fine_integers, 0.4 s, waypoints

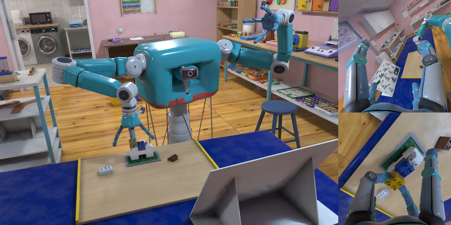R 298 -408 105, 0 0 -100, 96 -27 0, 25, tips 0 -19 122, 84 0 118, 0 20 122, -76 0 122. L 390 187 518, 19 -98 -7, -96 -20 21, 126, tips 0 73 123, 73 0 123, 0 -73 123, -73 0 123. Base. Camera 1319 -800 658, -81 45 -37, 51 86 -6
29764,-40821,10513,-24961,-19000,12,2481,0,-1859,12194,8367,0,11842,0,1962,12241,-7594,0,12180,39043,18704,51758,14868,-9804,11657,12610,0,7272,12312,7281,0,12308,0,-7281,12308,-7280,0,12308,0,0,0

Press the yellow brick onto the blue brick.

29760,-40828,9588,-24961,-19000,9,981,0,616,10631,8443,0,11819,0,-1632,9652,-7587,0,12186,39016,18705,51766,14867,-9805,11659,12610,0,7274,12311,7282,0,12307,0,-7282,12307,-7282,0,12307,-1,-3,-3
